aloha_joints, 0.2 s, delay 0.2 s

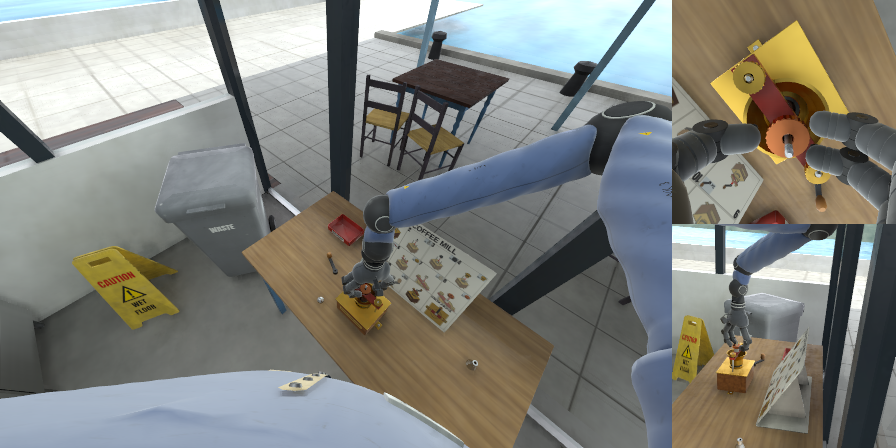R joints 90 14 -120 122 -63 -16 80, 494 21 182, 0 1 -100, -41 91 2, 38, tips 0 -31 159, 15 29 160, -15 30 160. Torso joints 902. Camera 131 16 953, 61 19 -77, 29 -96 0
[1.568, 0.248, -2.092, 2.134, -1.108, -0.274, 1.402, 0.25, 0.000, -0.031, 0.159, 0.015, 0.029, 0.160, -0.015, 0.030, 0.160, 0.902]

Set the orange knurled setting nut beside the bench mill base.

[1.518, 0.272, -2.036, 2.129, -1.173, -0.295, 2.184, 0.25, 0.000, -0.031, 0.159, 0.015, 0.030, 0.160, -0.015, 0.030, 0.160, 0.904]
